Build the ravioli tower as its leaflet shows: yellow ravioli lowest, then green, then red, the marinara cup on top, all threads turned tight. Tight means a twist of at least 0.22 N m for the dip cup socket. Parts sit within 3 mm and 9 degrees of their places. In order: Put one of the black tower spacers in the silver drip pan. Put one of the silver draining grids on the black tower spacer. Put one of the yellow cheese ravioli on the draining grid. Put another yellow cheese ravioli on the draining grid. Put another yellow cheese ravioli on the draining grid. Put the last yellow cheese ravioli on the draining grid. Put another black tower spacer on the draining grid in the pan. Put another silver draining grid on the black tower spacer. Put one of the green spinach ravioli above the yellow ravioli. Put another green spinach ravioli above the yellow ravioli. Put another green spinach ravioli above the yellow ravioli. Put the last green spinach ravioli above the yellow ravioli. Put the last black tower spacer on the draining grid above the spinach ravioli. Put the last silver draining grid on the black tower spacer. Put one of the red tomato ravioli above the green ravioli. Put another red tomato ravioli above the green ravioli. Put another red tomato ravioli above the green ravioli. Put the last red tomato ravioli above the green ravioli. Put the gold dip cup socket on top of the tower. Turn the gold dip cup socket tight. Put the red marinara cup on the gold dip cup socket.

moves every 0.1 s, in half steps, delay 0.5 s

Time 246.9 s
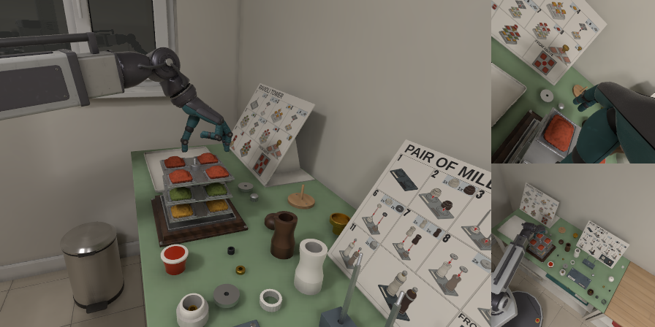C523 R478568435497600496595504532093t516491622i523603619m506602623r492532578l482532571e434519410

R603498482t500504500i500492502m500496500
R615506477t500503500i500497501
R615516471502498499500t499502500i500497501
R616524467t500501500i500496501l501500500
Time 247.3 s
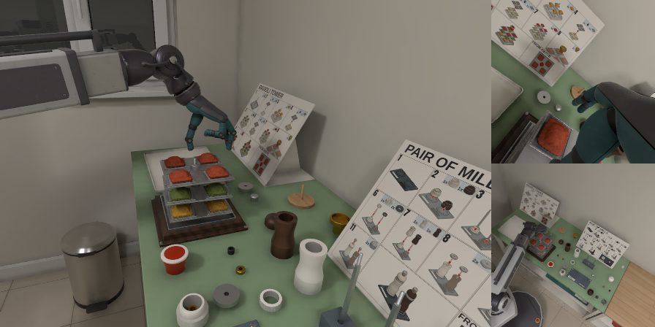C523 R482566435497600496595504532082t515498622i523598621m506594623r492532578l482532571e437518410

R613532464t500507500i500493501m500496500r500499497l501499498
R609536461501500496500t500501500i500499500m500499500r499500500l501500500
R608542457t500505500i500501500m500497500r500500499
R605546456502500499500t500498500i500503500m500502500r500500501l500501501
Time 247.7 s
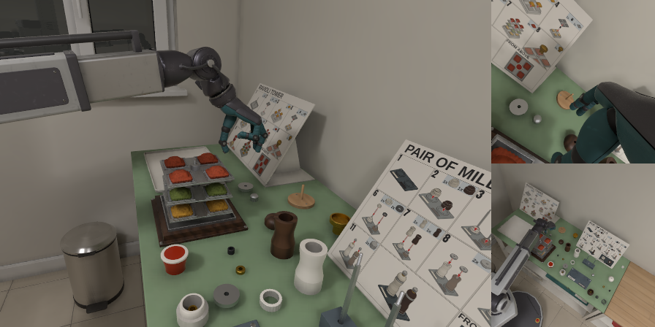C523 R504567431498600497594503533069t516505622i523590623m506589623r492532578l482532571e456517408

R603548455502498499500
R599550454
R594550455501500496500i500501500
R586548456
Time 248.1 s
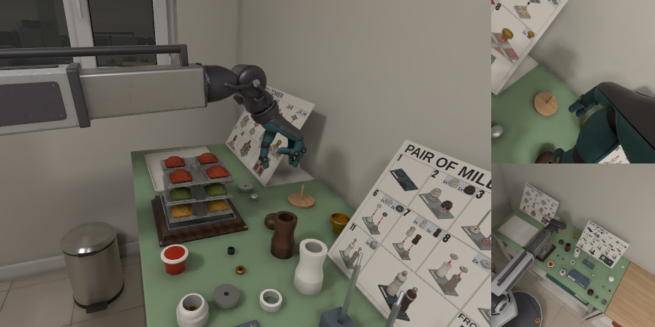C523 R528574423498600498594502534062t515509622i523585623m506586623r491531577l482532570e479523402

R567538463
R545530476502500499500
R523524486
R508520494
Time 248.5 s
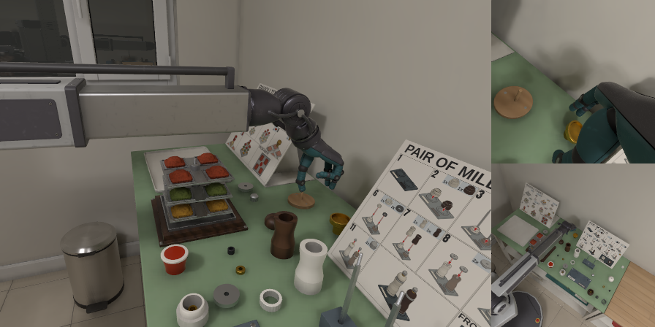C523 R550585414498600499594502535065t515508622i523587623m506588623r492531578l482533570e501532395

hold
hold
hold
R501500498
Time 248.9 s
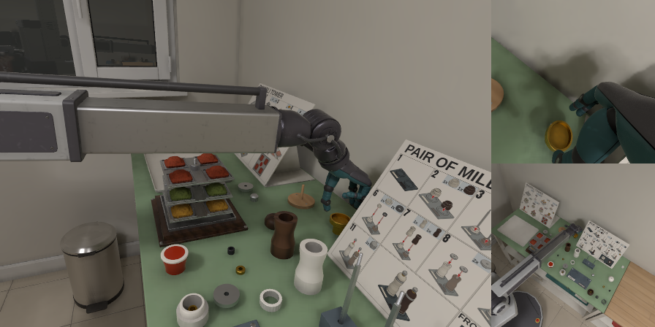C523 R564592407499600500594501535065t515508622i524588623m506588623r492531578l482533570e515540388

hold
R499500498
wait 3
R501506498
R501516498
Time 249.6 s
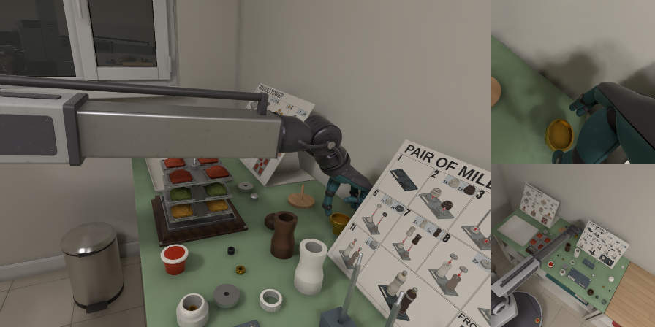C523 R564594407500600500594500535065t515508622i524588623m506588623r492531578l482533570e515542388

R501524498
R501528498
R499524498
R499518498
R501510498
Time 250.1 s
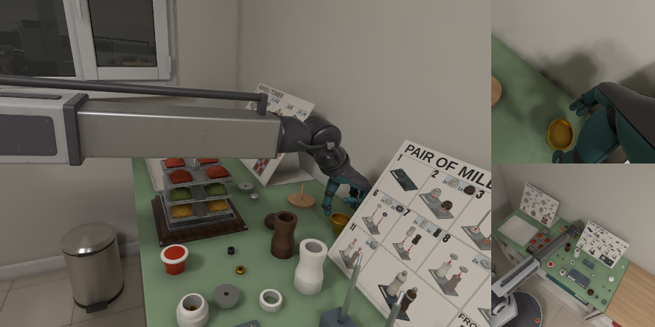C523 R564595407500600500594500535065t515508622i524588623m506588623r492531578l482533570e515543388

hold
R501498498
Rt500504500i500499500m500497500
Rt500506500i500498500m500495500
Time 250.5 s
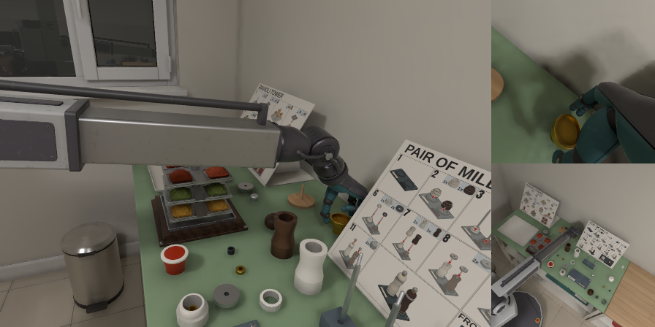C523 R564601407500600500594500535065t515508622i524588623m506588623r492531578l482533570e515548388

Ri500497500
Rt500503500i500496500m500495500
Ri500496500m500495500
Ri500496500m500495500
Rt500501500i500496500m500495500
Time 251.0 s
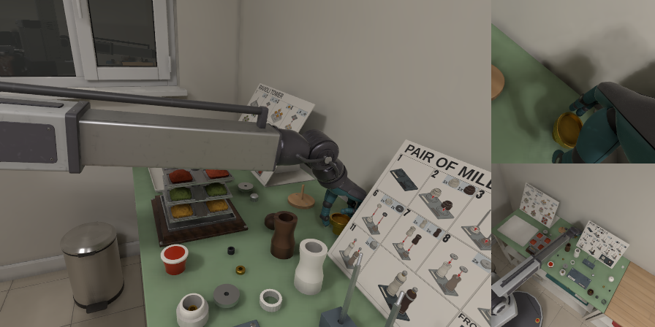C523 R563602407500600500594500535064t515508622i524588623m506588623r492531578l482533570e515549388

Rt500502500i500496500m500495500
Rt500503500i500496500m500499500
Rt499499500i500497500
Ri500496500
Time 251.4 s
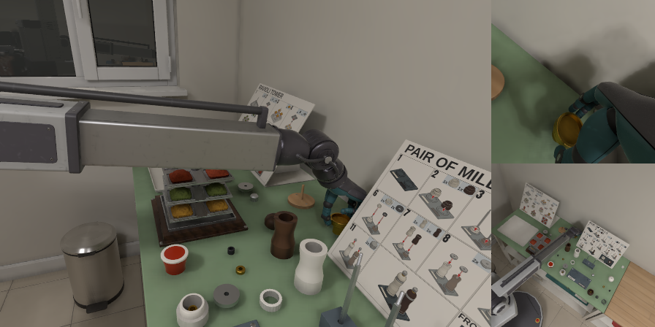C523 R564602407500600500594500535054t515513622i523583623m506581623r492531578l482533570e515549388

Rt500500499i501500500m500498500
Rt500506499i500498500m500496499r500500499
Rt501512498i500496499m500494498r500499496l501499497
Rt501515498i499493499m500492498l502499496
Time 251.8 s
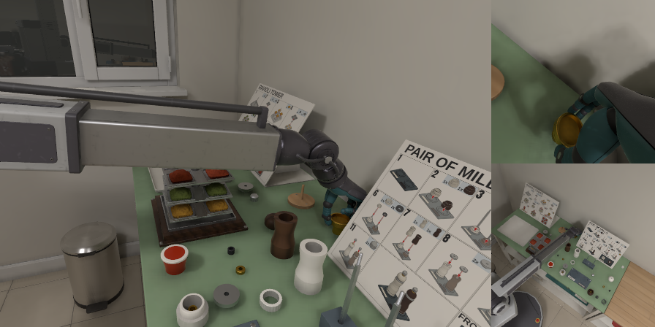C523 R564602407500600500594500535049t516514622i523579623m506578623r492531578l482533570e515549388

Rr500499496
Rt501514498i499493500m500492499r500499496l502499496
Rr500499496l501499496
Rm500492498r500499496l501499496
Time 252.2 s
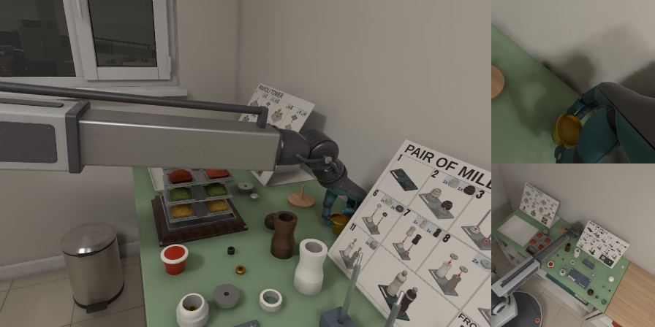C523 R564602407500600500594500535048t515514622i524577623m506577623r492531578l482533570e515549388

Rt500514497r500499496l501499496
Rr500499496l501500497
R501492498r500499496l500500497
R501480498r500499496
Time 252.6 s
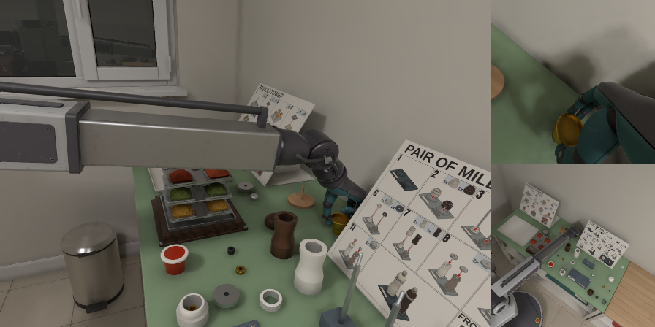C523 R563602407500600500594500535046t515515622i524576623m506576623r492530574l483531566e515549388

R498466499500494500500r500499496l500501498
R493458504500488500500
R482450513500476500500
R467442528500464500500r500501498
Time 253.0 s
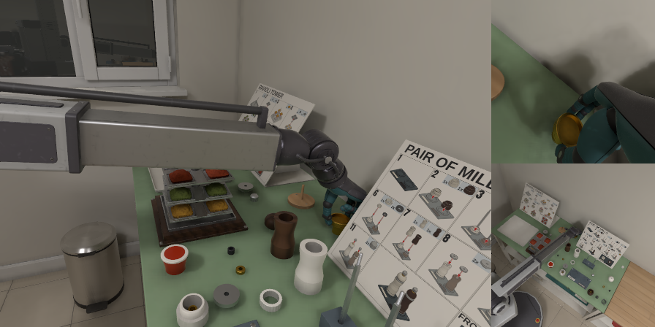C523 R564602407500600500594500535045t515515622i524576623m506576623r492529569l484530560e515549388

R453434538500454500500
R445428546500446500500
R442426548501442502500
R445426546501442502500
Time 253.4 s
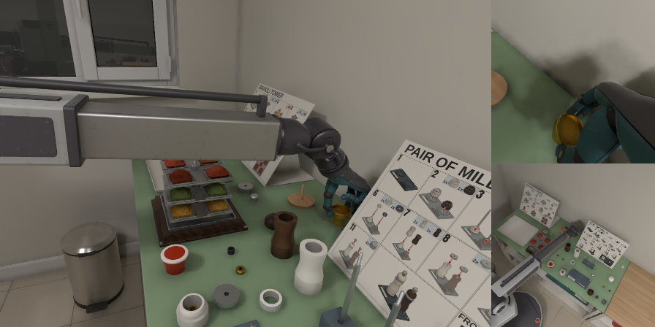C523 R562594408500600500591500542045t515516622i524576623m506576623r492528566l483531557e515543387

R450430544501446502500
R456440537501456502500
R467452528501468502500
R476468518501480502500
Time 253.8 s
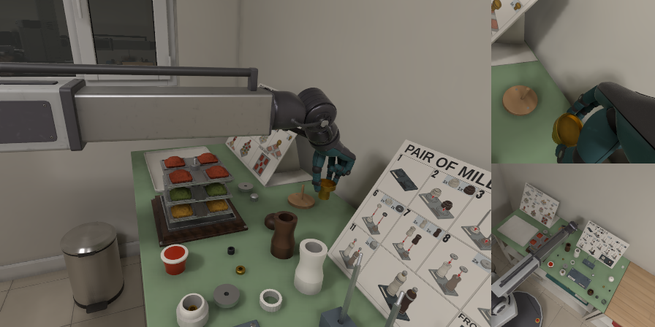C523 R552580417501600499570500571045t515516622i524576623m506576623r493529565l483531557e511531389

R487480509500490500500
R495492503
R501498498501500502500
R501500496
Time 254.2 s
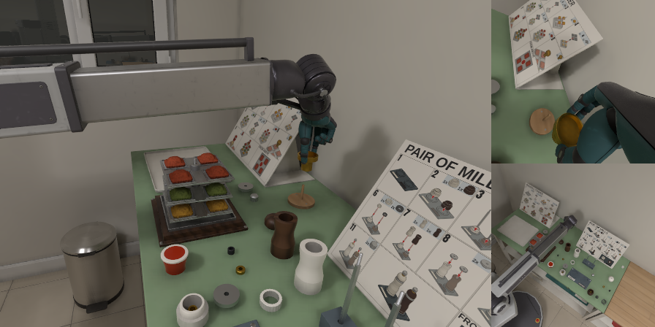C523 R541566426500600499541501591045t515516622i524576623m506576623r493529565l483531557e510518392

hold
hold
hold
B492499500
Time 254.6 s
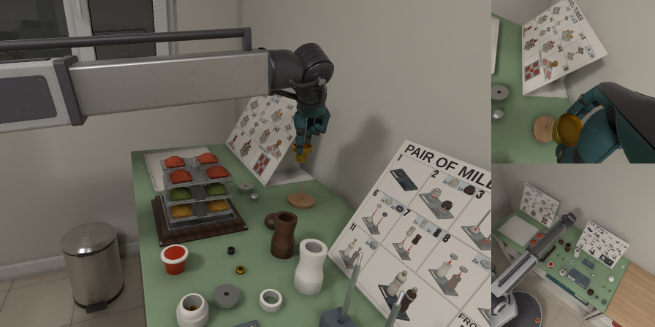C523 R539563429500600499534501594045t515516622i524576623m506576623r493529565l483531557e509514395

B478496500
B463494500
B453493501
B448492501
B448492500
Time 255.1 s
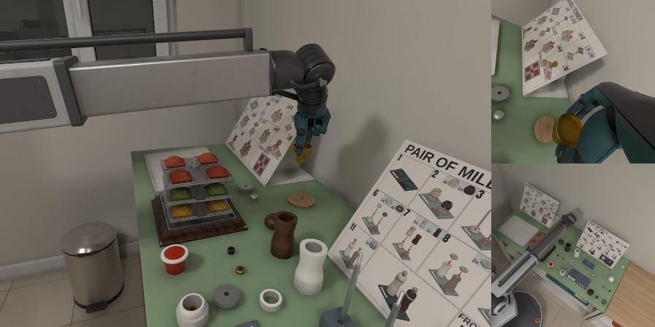C523 R539563429499600500535501594045t515516622i524576623m506576623r493529565l483531557e510514394

B451493500
B463494501
B476496501
R509504498500500500500
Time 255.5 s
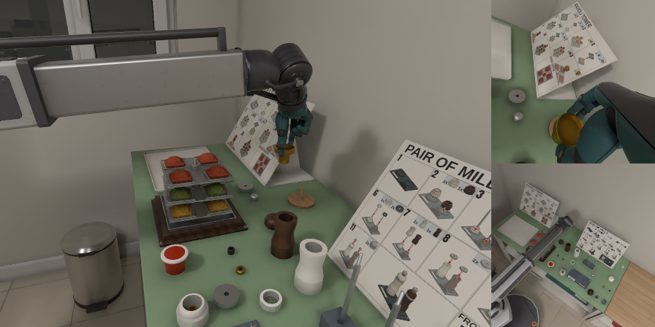C523 R524563426499600500534500594045t515516622i524576623m506576623r493529565l483531557e495514391

hold
hold
hold
R487492496
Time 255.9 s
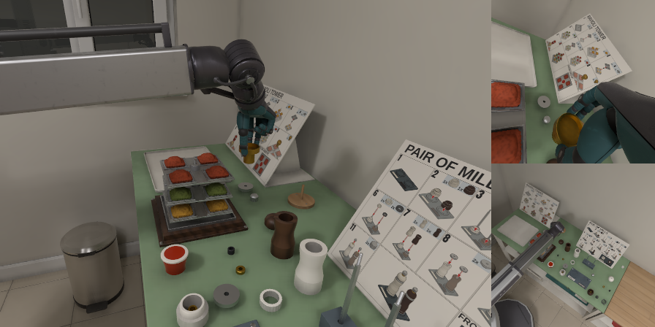C523 R503562422500600500534500594045t515516622i524576623m506576623r493529565l483531557e475514388

R478488498500496500500
R461480499500488500500
R448474499500482500500
R442476498500472500500
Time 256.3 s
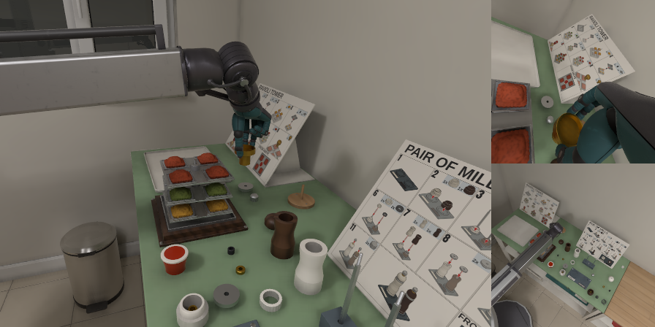C523 R502563422500600500534500594045t515516622i524576623m506576623r493529565l483531557e473515388

R440484497499464502500
R428488496501468502500
R419490493501476502500
R429494494499484502500
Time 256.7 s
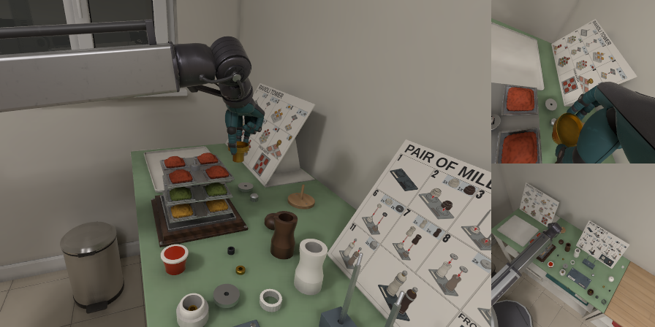C523 R497561422500600500530500595045t515516622i524576623m506576623r493529565l483531557e469513387

R451498496500488500500
R478506498
R495514496499498502500
hold
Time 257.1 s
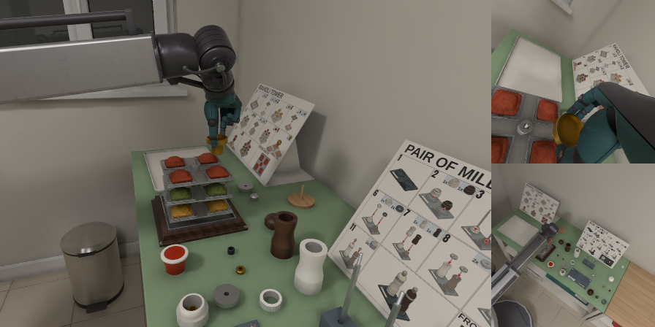C523 R483557422500600500508500600045t515516622i524576623m506576623r493529565l483531557e461509386

R501504496
hold
hold
hold
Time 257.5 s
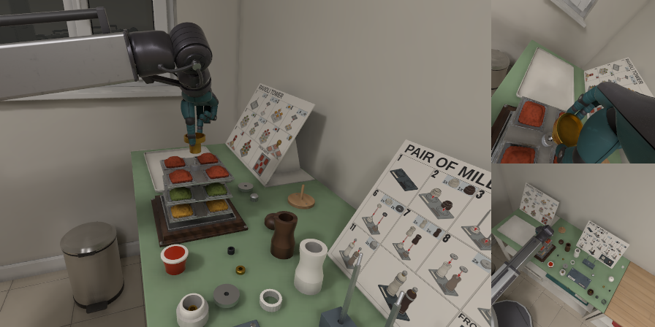C523 R472557421501600500500500600045t515516622i524576623m506576623r493529565l483531557e452510386

R502500499
R502502501
R502506501501498502500
R502508499
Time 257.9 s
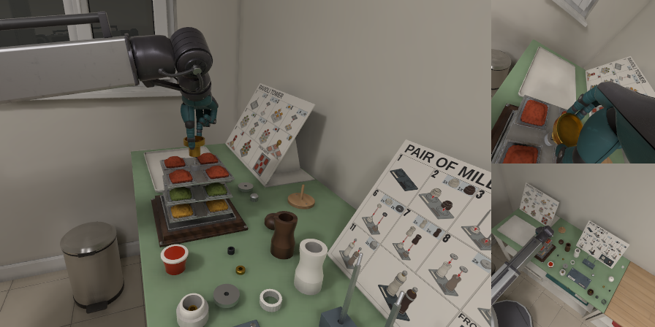C523 R472558421500600499499501600045t515516622i524576623m506576623r493529565l483531557e452511386

R501510496
R501510498
R501508498
R501508498
R501508498
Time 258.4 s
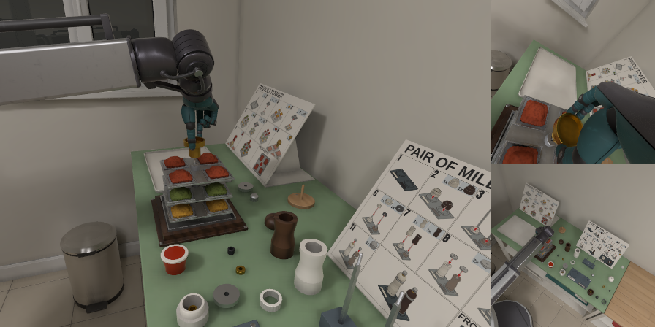C523 R472560422499600500498500600045t515516622i524576623m506576623r493529565l483531557e453512386

R501508498t502514498r499500498
R501508496
R501506498
R501502498
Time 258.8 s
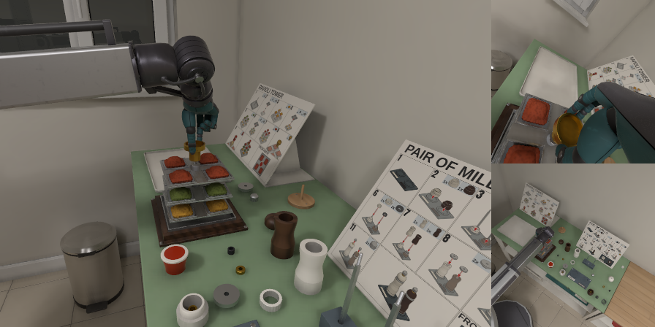C523 R472562421499600500498500600045t515516622i524576623m506576623r493529565l483531557e453514386

hold
hold
R501502498500524500500
R502502499500550500500
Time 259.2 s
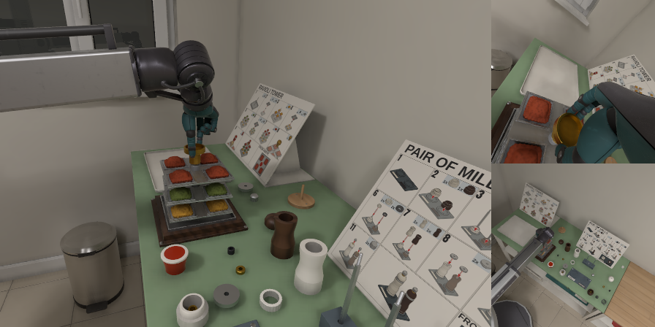C523 R472564421499600500498500600045t515515622i524576623m506576623r492528564l483531557e453516386

R501502496500574500500
R501502496500590500500
R501502496501598498500
R501502496501602498500
R501502498500602500500
R501502498498600499500
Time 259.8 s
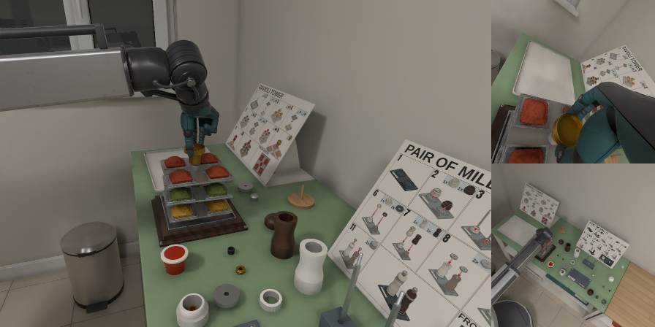C523 R472564421499600500516501599045t515515622i524576623m506576623r492528564l483531557e449516386

R501502496499602498500
R499502496499600498500
R499502498498600499500
R501502498498602501500t499513498m499492499
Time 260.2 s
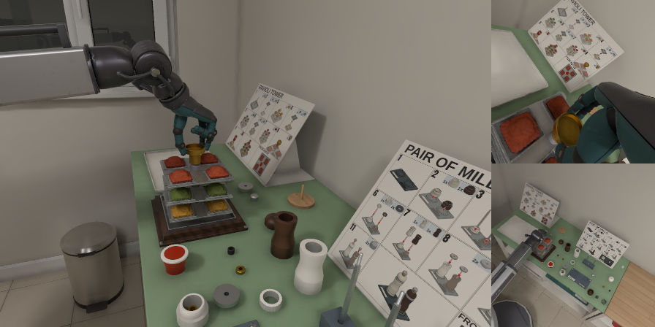C523 R472564421498600501577501564045t515516622i524576623m506577623r492528564l483531557e432516390

R501502498498602501500
R499502498498602499500
R499502498498602499500
R499502498499598502500
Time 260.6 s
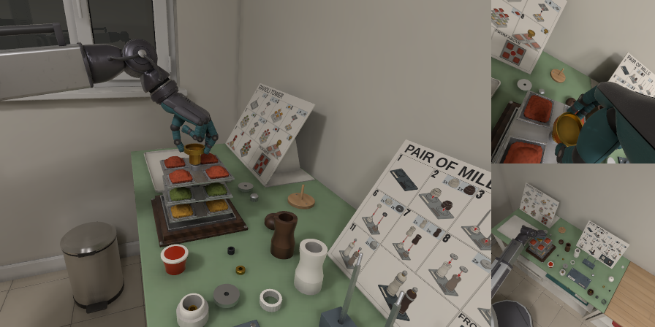C523 R472564421500600502600500494045t516516622i524577623m506577623r492528564l483531557e423516405

R499502498499582504500
R499502498497562503500
R499502498498534501500
R499502498499512502500
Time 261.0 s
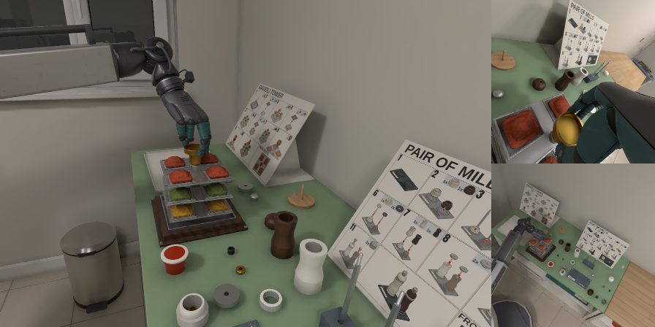C523 R472564421501600502569500427045t515516622i524577623m505577623r492528564l483531557e430515423

hold
hold
Rt500507499i500497500m500496499r500500499
Rt500501500i500501500m501500500r500500499l500500499
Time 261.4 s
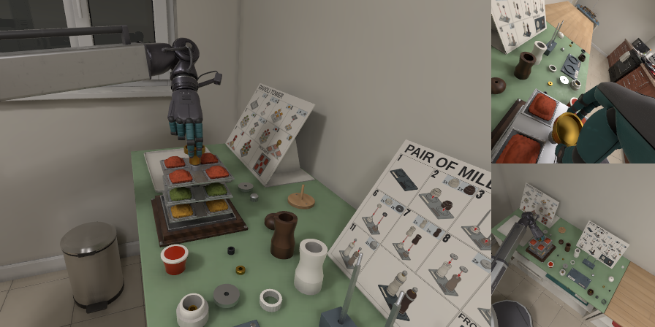C523 R472564421502600500515500401045t515516622i524576623m505576623r492528564l483531557e443515433

Rt500499500m500501500r499500500l499500500
Rr499500500l500500501
Rt500499500i500501500m499501500r500500501l501500501
Ri500501500m500501500r501500500l501500500
Rt500495500i500505500m500505500l501500501
R501502498t499493500i499509500m500508500r500500503l500500506
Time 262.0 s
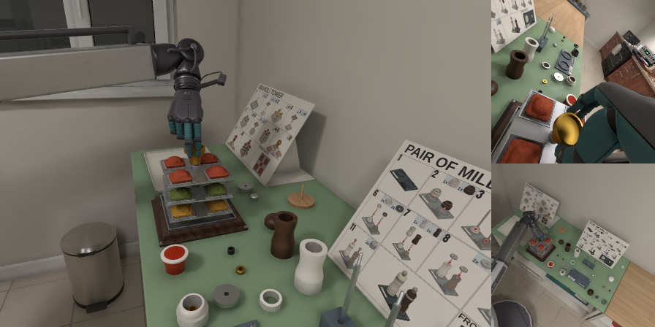C523 R472564421501600500510500400047t516515622i524577623m506577623r492528564l483531556e445515433

Rt499495500i499507500m501507500r499502507l500500505
R501500498t499499500r499502509l500501509
R501498498500494500500t500502500r499501506l500500504
R502498501499482502500i500499500r500500505l500500506
R500498500501456504500r500501503l500501506
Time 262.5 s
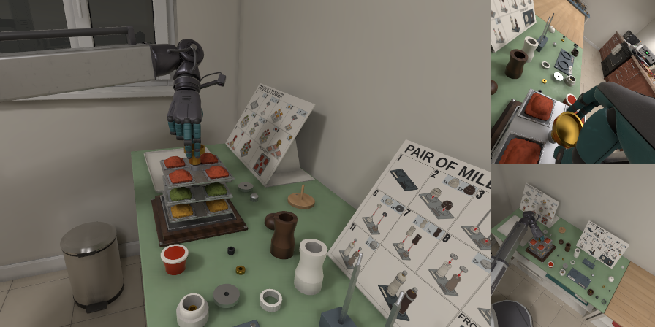C523 R472564421501600500510500400054t516511622i524581623m505580623r492528565l483531557e445516433

R499500498501422502500
R499500496500398500500r500501502l500501502
R499500498501392498500l500501501
R499502498502392499500
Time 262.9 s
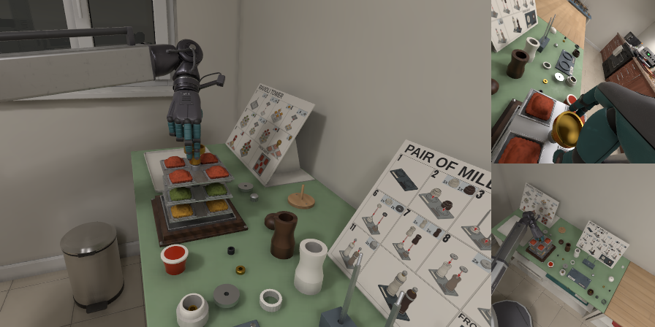C523 R472564421501600500513500401062t515509622i523587623m506586623r491530574l482531565e444516433

R499502498502392501500
R501500496500392500500l500500501
R501498496502392501500
R499500496502392501500
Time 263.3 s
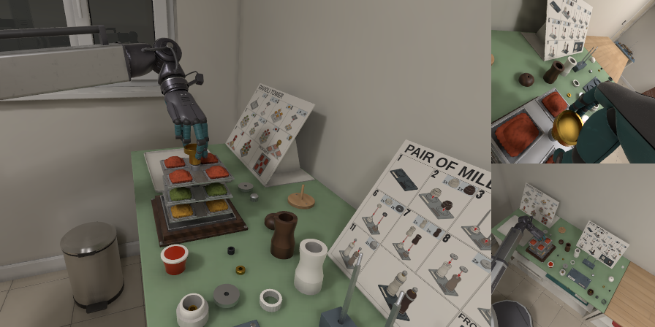C523 R471564421499600500568501427061t515510622i523586623m506586623r492531578l482532570e432516426

R499500496502390499500
R501500496502392499500
R501498496502390501500
R501498496502390501500
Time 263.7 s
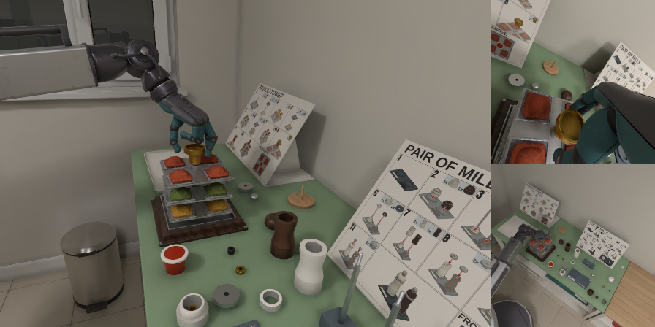C523 R471565421498600498600502500061t515510622i523586623m506586623r492531579l482532570e423516408

R501500496502390501500
R501500496502414501500t500503500i500499500m500496500
R501500496502458501500t500505500i500497500m500495500
R501500498500488500500m500495500
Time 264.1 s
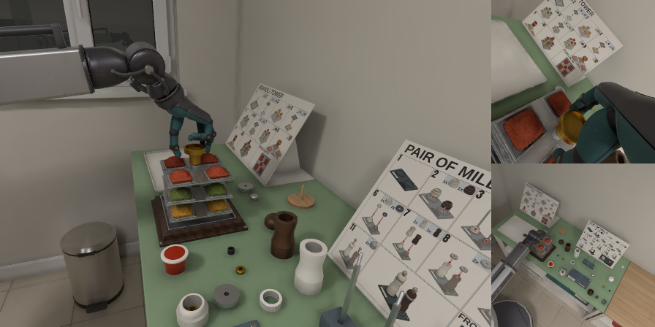C523 R470565421500600496568503573061t515510622i523586623m506586623r492531579l482532570e430516391

R499500498i500498500m500494500
Ri500498500m500499500
R501500496t500501500i500498500
R501500496t500502500m500499499
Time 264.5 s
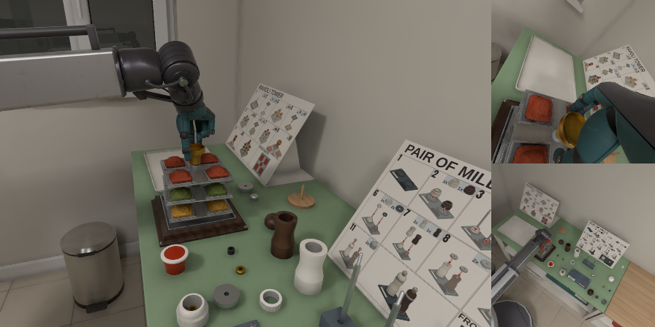C523 R470565421504600497507503600059t515511622i523585623m506584623r492531579l482532570e446516386

Rt500503500i500498500
R499502498
Ri500498500m500499500
Rt500501500
